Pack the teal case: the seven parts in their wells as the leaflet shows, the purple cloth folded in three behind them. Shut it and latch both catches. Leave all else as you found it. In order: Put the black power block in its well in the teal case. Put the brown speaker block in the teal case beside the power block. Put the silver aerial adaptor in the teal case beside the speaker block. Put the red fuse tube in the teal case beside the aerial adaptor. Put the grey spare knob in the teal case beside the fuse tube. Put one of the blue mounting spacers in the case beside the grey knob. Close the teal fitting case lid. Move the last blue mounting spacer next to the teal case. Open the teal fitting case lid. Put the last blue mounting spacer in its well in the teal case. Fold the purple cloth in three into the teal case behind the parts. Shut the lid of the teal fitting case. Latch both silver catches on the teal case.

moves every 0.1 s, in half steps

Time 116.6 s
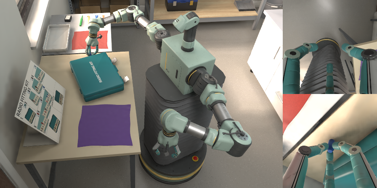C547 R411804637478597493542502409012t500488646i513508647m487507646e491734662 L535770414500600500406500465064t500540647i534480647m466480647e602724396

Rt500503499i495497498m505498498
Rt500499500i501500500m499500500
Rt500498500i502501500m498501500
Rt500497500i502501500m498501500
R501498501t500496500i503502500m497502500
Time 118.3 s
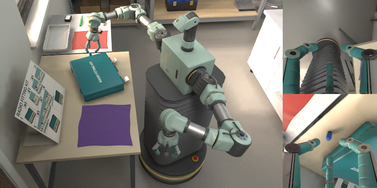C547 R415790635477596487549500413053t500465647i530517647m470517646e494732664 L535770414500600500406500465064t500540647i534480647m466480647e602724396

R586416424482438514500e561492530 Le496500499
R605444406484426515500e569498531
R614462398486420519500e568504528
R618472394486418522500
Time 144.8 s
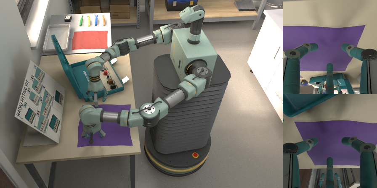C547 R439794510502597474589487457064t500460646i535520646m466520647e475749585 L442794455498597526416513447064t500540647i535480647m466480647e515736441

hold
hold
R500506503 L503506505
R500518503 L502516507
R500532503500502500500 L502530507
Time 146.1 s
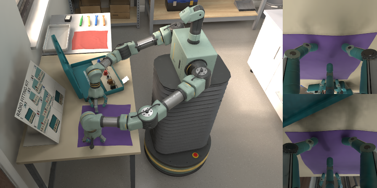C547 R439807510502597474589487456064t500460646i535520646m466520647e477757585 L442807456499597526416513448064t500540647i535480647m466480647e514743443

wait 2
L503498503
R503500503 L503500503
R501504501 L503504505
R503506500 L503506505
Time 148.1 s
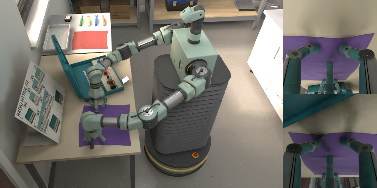C547 R439808511501597474589488456048t500469646i529518646m473516647e477757584 L442808456498597526416512448049t500532646i528482646m473484647e513744444

R502508507t500504500i497497500m505497500 L504508498t500496500i497503500m505503500
R502508507t500504501i497497501m505497500 L504508498t500496501i497503501m505503500
Rt500504501i498497501m505497500 L505508497t500496501m505503500
R502508507t500504501i498497501m505497500 Lt500496501i497503501m505503500
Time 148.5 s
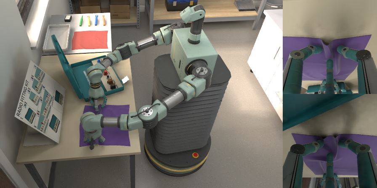C547 R439808511501597474589488456037t500476647i525517646m479512647e477757585 L442808456498597526416512447038t500527647i524484646m478487647e513744444

R502508507t500505500i497496500m505497500 L505508497t500495500i497503500m505503500
R502508507t500505500i497496500m505497500 L505510497t500495500i497503500m505503500
R502508507t500505500i497496500m505497499 Lt500495500i497503500m505503500
R502508507t500504501i498496501m505497500 L507508498t500496500i497503500m505503499
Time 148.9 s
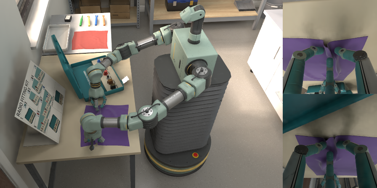C547 R438809512501597474589487456023t500483646i520514646m485509647e477758586 L442809455498597526416512448026t500521646i520487646m484491647e513744444

Rt500503501i498496501m505497500 L507508498t500496501m505503500
R502508507t500503501i498497501 L505508497t500496501i498503501m505503500
Rt500504501i498496501m505497500 Lt500496501i498503501
R502510507t500505500i497496500m505497500 L504508498t500496501i498503501m505503500
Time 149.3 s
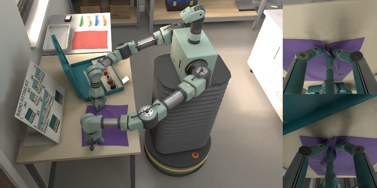C547 R439809512501597474589487456013t500489647i516512646m490506647e477758586 L442809454498597526416512448014t500514646i516489646m489494647e513744444

R502510507t500505500i497495500m505497500 L504510498t500496500i497503500m505503499
R502510507t500504500i498496500m505497499 L504510498t500495500i497503500m505503499
R502508507t500504501i498496501m505497500 L505508497t500496500i497503500m505503499
R502508507t500503501m505496499 Lt500496501i498503501m504503500
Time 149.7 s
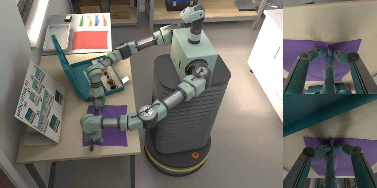C547 R438809513501597474589487457003t500494646i512510646m494504648e477758587 L442809454498597526416512448006t500509646i512492646m492495647e513744444

R502510507t500504501i498496501m506496499 L507510498t500496501i498503501m505504500
R502512510t500505500i497495500 L507510495t500501500i497503500m501502499
R502512510i497495500 Lt500501499i495504500
Rt500503499i499496499 Li495504499
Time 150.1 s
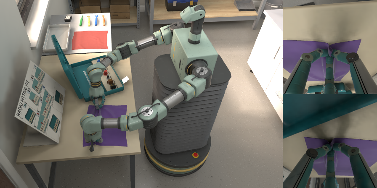C547 R438809513501596473589488457002t500497648i510510648m494506650e477758588 L442809453498596526416512448003t500509646i508493647m492494648e513744444

R502512507t500515491i484487489m521485485 Li496504500
Rt500526482i471479476m535477469 Lt500495498i494506496m509506495
Rt500533473i463474463m541474455 Lt500483490i480514484m524514482
Ri464474464 Lt500473481i469521469m535521467
Rt500532474 Lt500470478i466522464m537523461
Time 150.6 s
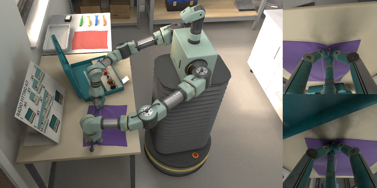C547 R438809514501596473589487457000t500498647i509510646m495506649e477758588 L442809453498597526416512448000t500508646i505494646m494495647e513744444

Lm536523462
hold
Lt500471479i472523469
R503508505 L506504500i472523469
R503492505504500498500 L506488500496498499500
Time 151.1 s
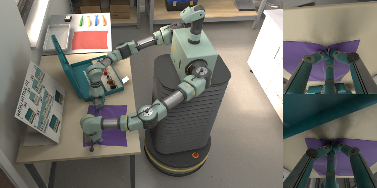C547 R438809514501596473589487457000t500498647i509510646m495506649e477758588 L442809453498597526416512448000t500508645i501492644m493496647e513744444

R503472503510500498500 L506468502492498501500
R503448500514500496500 L503444503487498502500
R503430500514500496500t500531476i466475468m539474459 L504428504486500504500
R504426501514500496500t500526482i471479476m534477468 L506426505487500502500
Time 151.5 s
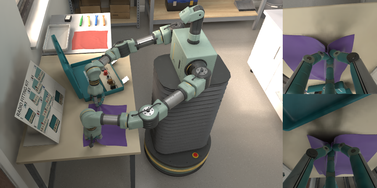C547 R438801513503598480589488456000t500498647i509510647m495506649e476752585 L442801453497598520416508446000t500508645i501493644m493496647e515740441

R504434501511500496500t500520487i478482483m528481477 L506434505487500502500
R501454501t500517490i481484487m524483482 L502454504
R501476501504500498500 L502474504t500472480i473522471m536521464
Lt500477485i479519479m531518473
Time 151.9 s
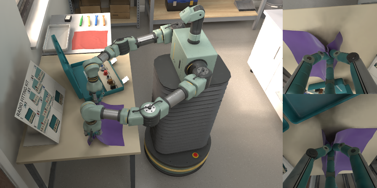C547 R438794513504599484589489455000t500497648i510510647m495506649e476744581 L442794453496599515416505446000t500508645i501493644m493496647e515734440

Rm524483481 Lt500483491i485516487m524514482
Lt500486492i489513490m521512485
Lt500486492
Li488513490
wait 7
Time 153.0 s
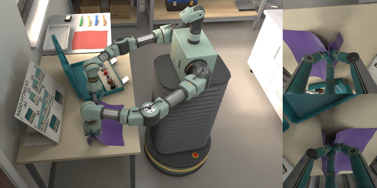C547 R438794513504599485589489455000t500497648i510510647m495506649e476743580 L442794454496599515416505446000t500509646i502493644m492496647e515734440

R503476503504500501500 L503476503494500500500
R504452504509500505500 L502452504490500499500
R505416510512500508500 L501416511487500502500
R508396518512502511500 L504394520486500504500
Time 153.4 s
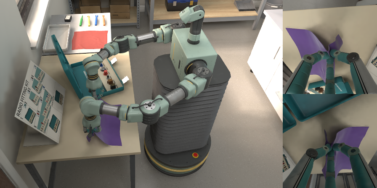C547 R438786514502599490589494455000t500497648i510510647m495506649e475738579 L442786454496599511416502446000t500509646i502493644m492496647e515730441

R509380526511504515500 L503380530486502509500
R511376533513506519500 L502376537487504512500
R510376540513506522500 L500376543487504515500t500482489i484515486m525514481
R510378546513506522500 L499378547487502515500t500479487i481517482m528516477
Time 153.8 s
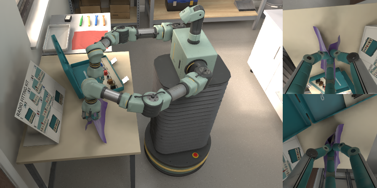C547 R439765519490599497588507452000t500497648i510510647m495506649e475724583 L441765460489599503415492448000t500509646i502493644m493496647e516718441

R505386558508504521500e501428541 L498386560490500518500t500476485i477519479m531517473
R499396574504500520500 L497396572493500517500t500474482i475520474m534519468
R490414593501496517500t500519488i479483485m526482479 L497414591498498517500t500472480i472522471m537520464
R481434609500494516500t500518489i481485486m524483481 L494434607500494516500t500470478i471523468m538521461
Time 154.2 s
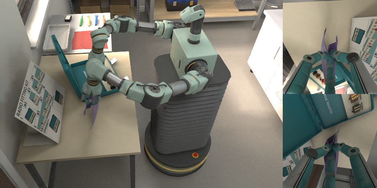C547 R439750529480598499586518452000t500497648i510510647m495506649e475712593 L440750470480598499416482448000t500508646i501493644m493496647e516708445

R473458621499492513500t500519488i479484485m526482479 L493458619499490513500
R469478625501490511500t500522485i476481481m530480475 L491478625499488513500
R465490627499488510500t500525482i472479477m533478470 L491492628498488511500
R465496627499486510500t500528480i469478473m536477465 L491498628499486510500
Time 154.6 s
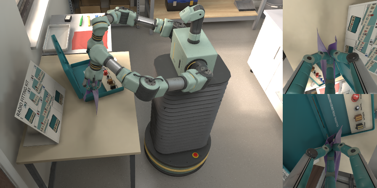C547 R432745552472596497587524458000t500497647i509510647m495506649e474710613 L438745493472596497422475443000t500508646i501493644m493496647e511705453

R465498627499486510500t500530477i466476469m538475460e511524608 L492500629499486510500e452508578
R465500627501486508500t500533474i464475464m541474455 L492502629499486510500
R464500626501486508500 L494504631499486510500
R462500624501486508500 L494504631501486508500
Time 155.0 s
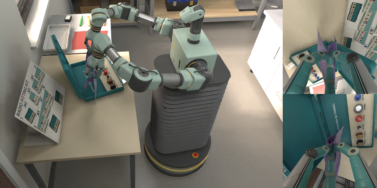C547 R426745573467594494589529465000t500497647i509510647m495505649e477713632 L436745515467594493428470437000t500508646i501493644m493496647e504705466

R461500623500484506500 L497504631500484506500
R459502622500480503500 L500504630501480501500
R455502618502476494500 L505504630502474494500
R453502608504472490500 L509504626505470488500
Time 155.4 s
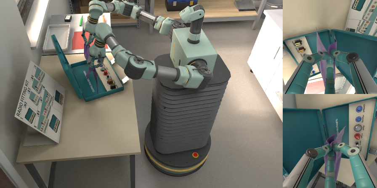C547 R418746594468594490593529476000t500497647i509510647m495505649e482716647 L436745537468594490436471429000t500508646i501493644m493496647e499703486

R457500588506472487500 L512506607505470486500
R467500562505476488500t500531476i466476468m539475459 L514504581506476487500i472522469
R482498535t500526482i472479477m533478469 L510502546504484493500
R494496513503494497500t500520487i479483484m527482478 L508500518
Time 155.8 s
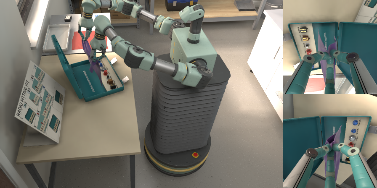C547 R413746605476596488597523489000t500497647i509510647m495505649e483713647 L437746551476596488445476420000t500508646i501493643m493496647e498703504

R501496501503498500500t500518489i482485487m524483481 Lt500471478
hold
Rt500521487i478482483m528481477
Rt500524484i474480479m531479472
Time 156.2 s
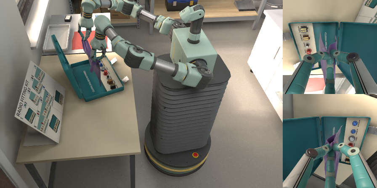C547 R413746605476597489597523490000t500497648i509510647m495505649e483713647 L438746551476596489445477420000t500508646i501493643m493497647e498703505

Rt500527481i471479475m534478468
Rt500529478i468477471m537476463
Rt500532475i466475467m539475458
Rt500533473i464475464m541474455
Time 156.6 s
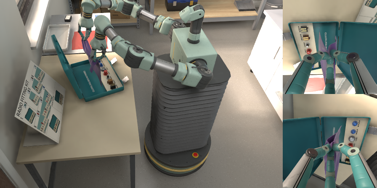C547 R413746605476596489597523490000t500497647i509510647m495505649e483713647 L438746551476596489445477420000t500508646i501493643m493497647e498703505

hold
hold
Rt500533474
hold
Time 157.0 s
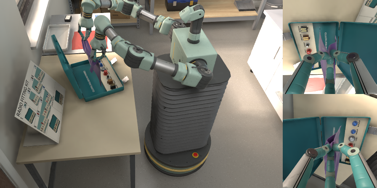C547 R413746605476596489597523490000t500497647i509510647m495505649e483713647 L438747551476596489445477420000t500508646i501493643m493497647e498703505

hold
R507518498 L508520499
R511542499 L513542501
R511566499500500503500 L513566501
R508578499499500504500 L507576498497500503500t500473480i474521472m536520465
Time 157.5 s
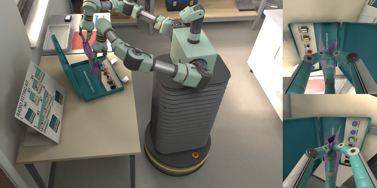C547 R414752605476596489597523489000t500497647i509510647m495505649e483717649 L439752551476596489445477420000t500508646i501493643m493497647e496707503

R501582496496500507500 L501582496498500506500t500478486i479518481m530517474
R494580492495500509500 L494582495496500507500t500480488i482517484m528515478
R481574486496500510500 L482578487498500509500t500477485i479519480m531517473e486562495
R469570481496500510500t500531476i467476468m539475459 L471572482496498510500t500474482i476520475m534519468e487562502
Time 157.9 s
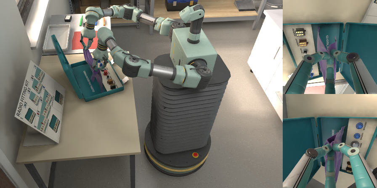C547 R412766604472595487596527489000t500497647i509510647m495505649e483727653 L437767551472595487446473420000t500509646i501493644m492497647e494716501

R460566478495500512500t500526482i472479477m533478469 L460568478496500510500t500479487i481517482m529516476
R455564476495500512500t500520487i479483484m527482478 L455564476495500512500t500485491i487513489m522512484
R453562475495500512500t500519488i480483485m526482479 L453562475495500512500t500483490i485515487m525513481
R452562476495500512500t500518489i482485487m524483481e482556460 L453560475495500512500t500479487i482517483m528515477
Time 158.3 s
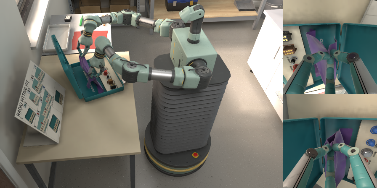C547 R404778600466593485594532488000t500497647i509510647m495505649e481735649 L429778547467593484448468421000t500509646i501493644m492497647e493725500

R449556473495500512500 L450558472496500510500t500476485i478518479m532517473
R446552474496500510500 L449554471495500509500t500474482i475520475m534519468
R453546475499500504500 L454548473499500504500t500471479i473522471m537520464
R469542483501500499500 L471542482501500499500t500470478i472522469m538521461
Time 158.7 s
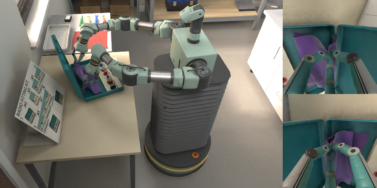C547 R395788596462591482592537487000t500497648i509510647m495505649e478743641 L420788543462591482449464422000t500509646i501494643m492497647e492732503

R506532500506500490500 L506532500506500490500e501516517
R541524517510500482500 L542524516509500481500
R561524527511500478500 L563524526510500477500t500472480i474521473m536520465
R567534530511500475500t500520488i480484485m526483479 L568534528511500475500t500478486i480518481m531517474
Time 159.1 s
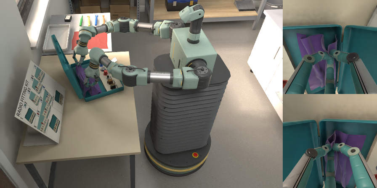C547 R398793597469594486595529489000t500497648i509510647m495505649e478743640 L423794544470595486446472421000t500508646i501494643m492497647e492734504

R564546527513500474500t500523485i476482481m529480475 L564546527513500474500t500483490i486514488m524513482
R558554525513500474500t500525482i473480477m533479470 L558552525513500474500t500486492i489512491m521511485
R548550521511500475500t500528479i470478473m536477465 L549550520511500475500
R539542516511500478500t500523485i475481481m530480474 L541544514510500480500
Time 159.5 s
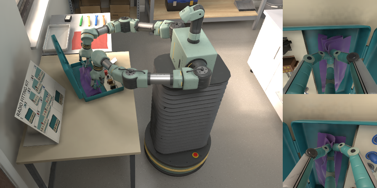C547 R408803602484598493598515491000t500497647i509510647m495505649e479744642 L434803549485599493443485419000t500509646i501494644m492497647e493739503

R526526510508500485500t500518489i482485487m524484481 L527528508508500485500
hold
Lt500484490i487513488m523512483
Lt500484491i488513489m522511484
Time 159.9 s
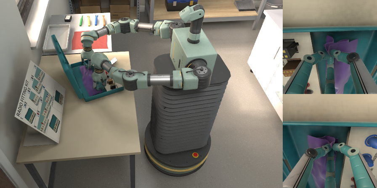C547 R411806603490599496599509491000t500497647i509510647m495505649e479745641 L437807551491600496442492419000t500509646i501494644m492497647e493742504

Lt500485492i488512490m522511485
hold
hold
R503496497
R504494496
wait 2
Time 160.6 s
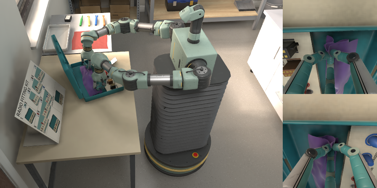C547 R411806603490599496599509491000t500497647i509510647m495505649e478745641 L437807551491600496442492419000t500509646i501494644m492497648e493742504

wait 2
Rt500517490m524484482 Li488511491m521511486
Rt500509493i488488491m515489487 Lt500492495i494507495m514507490
Rt500493498i500495497m499498495 Lt500503498i507500500m500498496
Rt500483500i509501500m487505497 Lt500512500i516495503m490493499
Rt500483500i511503501m486508499 Lt500513501i517494503m489492500
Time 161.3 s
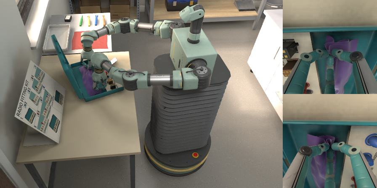C547 R411806603490599496599509491012t500485647i513508646m490506646e478745641 L437807551491600496442492419013t500516646i511492645m488494645e493742504

Rt500487500m487507500 Li513495502
Rt500495500i504502501m494503501 Lt500503501i506498501
Rt500499500i501501500
R504494498t500501500 L504494498t500499500
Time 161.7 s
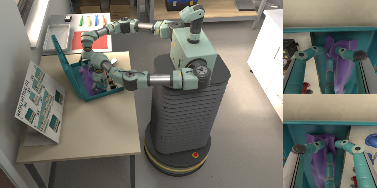C547 R411806603490599496599509491029t500477647i519511647m481511647e478745641 L437807550492600496442492419029t500522647i519488647m481489647e493742504

R504480498 L504480498
R504462498 L504462498
R501446499 L504446498
R503436500500502500500 L507438498500498500500
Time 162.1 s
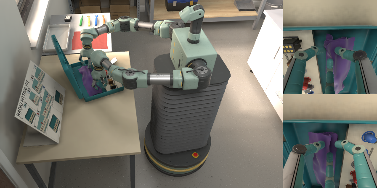C547 R411800603490599496599509491029t500478646i519511647m481511647e478742642 L437801551491600496442492419028t500522647i519488647m480489647e493739503

R506422505499508501500 L518428495500494500500
R509406511496518502500 L538422488503486497500m501500500
R514388526493536505500 L568420477505474494500
R519376538489552506500 L596426470507462493500
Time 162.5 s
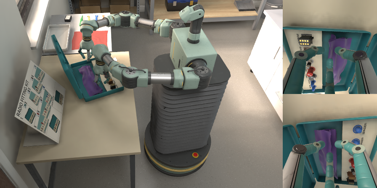C547 R412785606488599495597511478029t500478646i519511647m481511647e479735645 L444788549493600497451494413028t500522647i519488647m481489647e492731497

R523376544486560507500 L608436465508456491500
R523384544486558507500 L607444466505458491500
R519408536489546504500 L588456473505466491500
R513432528492534503500 L564468479504474493500
